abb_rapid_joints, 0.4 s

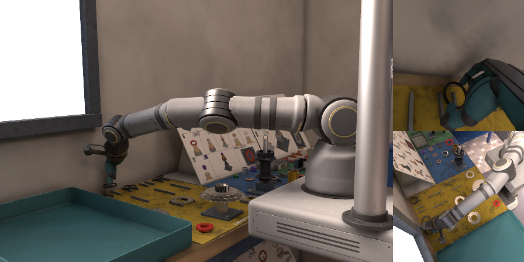R joints -37 82 -55 39 28 48 61, 691 148 829, 7 8 -99, 77 -64 0, 24, tips 14 14 91, 13 64 91, 5 37 56. Torso joints 532. Camera -255 859 1147, 64 -76 -13, -77 -64 -1
MoveAbsJ [-37.2,81.7,-55.3,38.9,27.7,48.4,61.5], vmax, fine, tool0;
g_MoveTo 23.7;
Set_thumb [13.7,14.0,90.6];
Set_index [13.4,63.6,91.5];
Set_middle [5.3,37.1,55.7];
Set_torso [531.7];

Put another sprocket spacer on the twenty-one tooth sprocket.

MoveAbsJ [-46.0,67.9,-49.5,67.1,29.2,31.3,40.9], vmax, fine, tool0;
g_MoveTo 19.8;
Set_thumb [13.4,15.9,89.6];
Set_index [13.7,59.2,90.0];
Set_middle [5.2,37.1,55.4];
